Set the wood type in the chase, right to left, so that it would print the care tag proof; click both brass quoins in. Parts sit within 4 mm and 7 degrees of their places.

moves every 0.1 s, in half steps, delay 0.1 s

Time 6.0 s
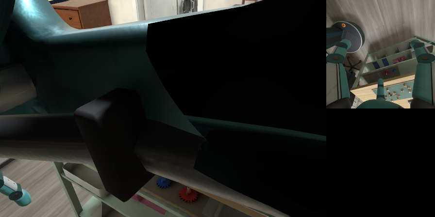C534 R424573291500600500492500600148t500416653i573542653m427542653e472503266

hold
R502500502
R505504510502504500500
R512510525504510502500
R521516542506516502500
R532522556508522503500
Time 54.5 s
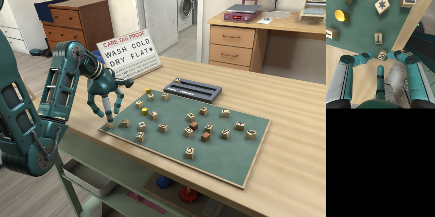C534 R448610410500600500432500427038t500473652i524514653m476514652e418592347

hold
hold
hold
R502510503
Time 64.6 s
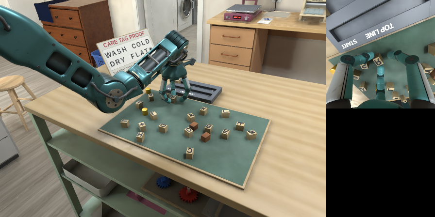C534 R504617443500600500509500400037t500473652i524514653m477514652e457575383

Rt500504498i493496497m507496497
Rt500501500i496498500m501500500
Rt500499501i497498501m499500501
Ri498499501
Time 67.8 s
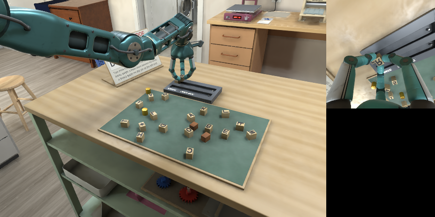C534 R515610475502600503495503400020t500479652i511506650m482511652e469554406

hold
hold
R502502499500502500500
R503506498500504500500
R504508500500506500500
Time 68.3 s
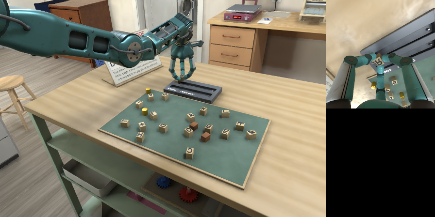C534 R515610475502600503495503400020t500479652i511506650m482511652e469554406

R504510500
R502510499
R500512500
R500512500
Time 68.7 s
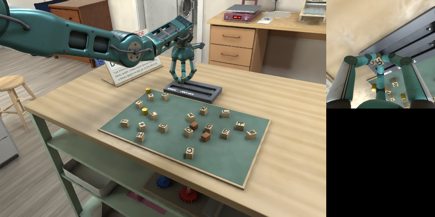C534 R515613475502600503492503400020t500479652i511506650m482511652e469554406

R500510500
R500510500
R497508502
R492502505
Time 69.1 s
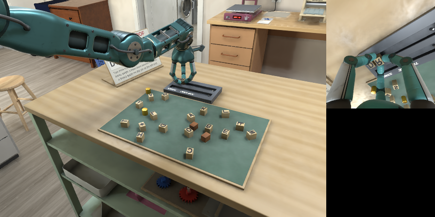C534 R515615475502600503492503400020t500479652i511506650m482511652e469554406

R492500505
hold
hold
hold
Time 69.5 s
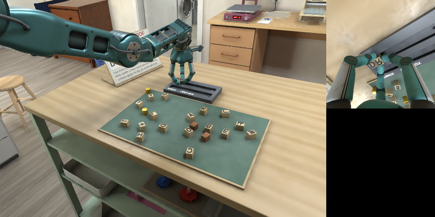C534 R514615475502600503492503400020t500479652i511506650m482511652e468554407

Rt500502499m502499499
Rt500499500m501500500
Ri501501500m499500500
Rt500499500i502501500m498501500
Rt500498500i503502500m498501500
Rt500497500i503502500m497502500
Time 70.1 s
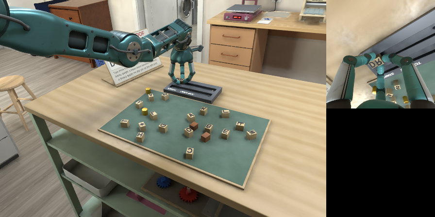C534 R514615475502600503492503400023t500477652i512507650m481511652e468554407

Rt500496500i508505501m495503500
Ri508505502m494503500
Ri507504502
Ri504503502m496502501
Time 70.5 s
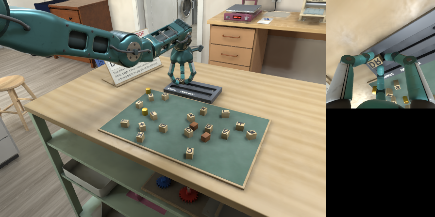C534 R514615475502600503492503400034t500473652i519511651m476514652e468554407

hold
Ri502501501
hold
Rm499501501
hold
R500498500m499500501
R500484500e497486499
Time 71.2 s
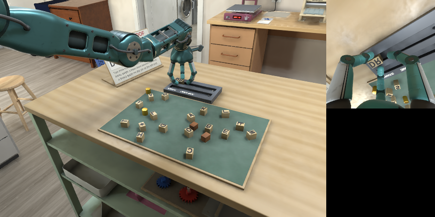C534 R514615475502600503492503400039t500473652i523513653m474515652e468554407

R500468500m501500500e497470499
R500460500m503499500e498460501
R499468498e498464501
R500484500e497478499
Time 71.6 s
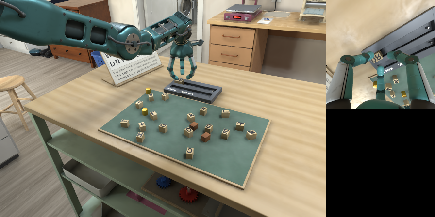C534 R514608475502600503492503400039t500473652i523514653m475514653e468549406

Rm501499499
hold
hold
hold
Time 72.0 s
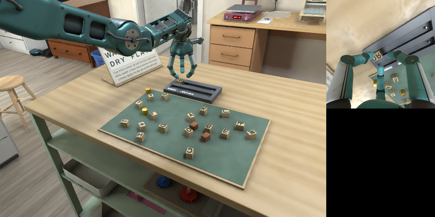C534 R514608475502600503492503400038t500473652i523514653m477513652e468546406

R488498489498500501500
R476500477496498505500
R458504465494496506500
R442504454496498505500
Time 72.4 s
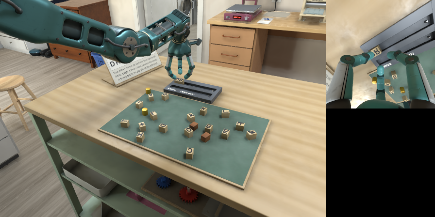C534 R511607472500600501493501400038t500473652i523514653m477513652e467550405

R426506440495500503500
R418504431
R414504425496504500500
R410504420497506499500
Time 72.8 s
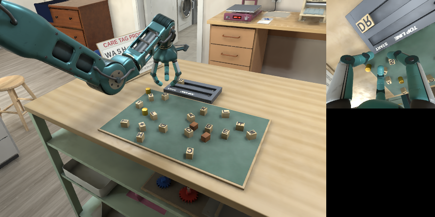C534 R495608459499600499493499400038t500473652i523514653m477513652e456568395

R410506415498506501500
R415506416498506501500
R432504434500506500500
R451504453500504500500
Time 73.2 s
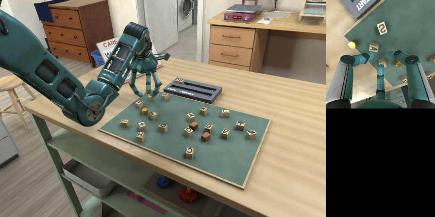C534 R476609442500600499489499401038t500473652i523514653m477513652e442582380

R471506473500504500500
R486508490
hold
R498504501
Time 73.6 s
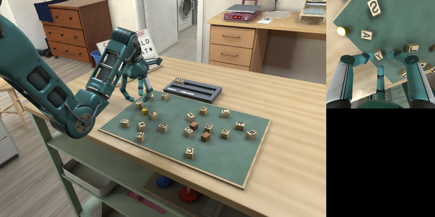C534 R471610437500600500486500401038t500473652i523514653m477513652e435586373

hold
hold
hold
R502510499
R503520498
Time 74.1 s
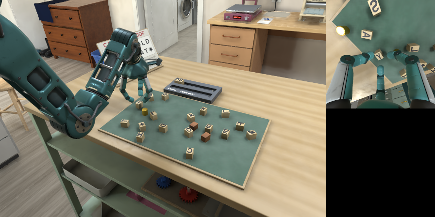C534 R471611437500600500486500401038t500473652i523514653m477513652e435586373

R503522498
R502520499
R500518500
R498514501t500503500i497498500m502499500
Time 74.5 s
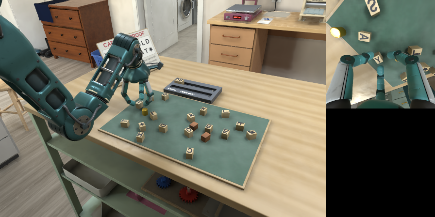C534 R471615436500600500486500401038t500473652i523514653m477513652e434587371

Rt500508500i492496500m507496500
Rt500504500i498499499m502499500
Rt500504498i494496497m506497498
Rt500504498i494497497m506497497
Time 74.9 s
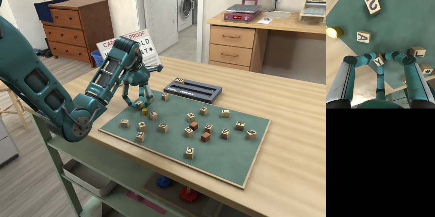C534 R471617437500600500486500401028t500478653i519511653m480511652e434587371

Rm505497498
R500498500
R500490500
R500480500
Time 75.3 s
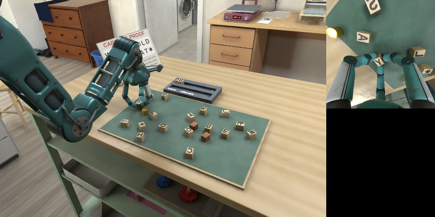C534 R471617436500600500486500401022t500479652i514508650m481511651e434587371

R500470500
R504464500500498500500
R520470501497488499500
R545478507492474498500
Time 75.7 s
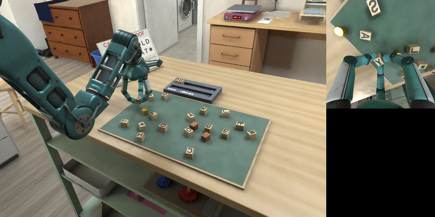C534 R471611436500600500487500401022t500479652i513508650m481511651e435586373

R592488510486450497500
R632492510484428498500
R640498503492422503500
R627502494502424506500
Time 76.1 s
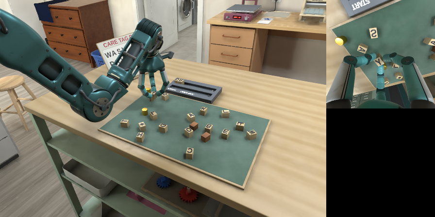C534 R489608438503600492522491403022t500479652i513508650m481511651e451578383

R601504487507436507500
R573506484512452507500
R547508489510470505500
R529508498508484502500
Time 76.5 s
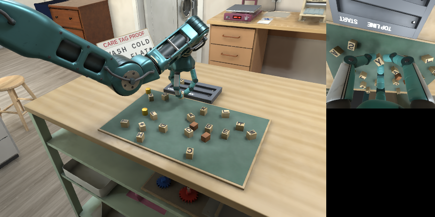C534 R512608436501600497564497424022t500479652i513508650m481511651e470563387

R516514502
R506524501
R500530500499500498500
R497528499
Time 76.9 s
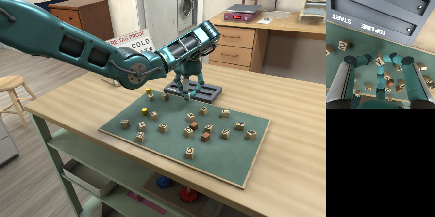C534 R516612436500600500570500428022t500479652i513508650m481511651e474560386

R497520499
R500514500
hold
R500502500
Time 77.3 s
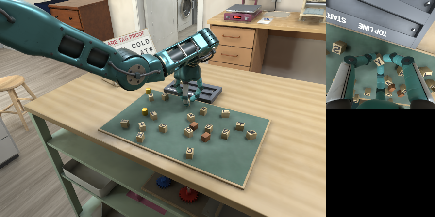C534 R516616436501600500570500428022t500479652i513508650m481511651e473561386

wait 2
Rt500502499m503498499
Rt500501500m501500500
Rt500499500i501500500m499500500
Rt500498500i502501500m499501500
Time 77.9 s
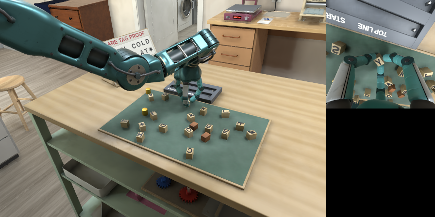C534 R516617436501600500570500428023t500479652i513508650m481511652e473561386

Rt500498500i503501500m498501500
Rt500497500i503502500m498501500
Ri504502501m498501500
Rt500498500i506503502m498501500
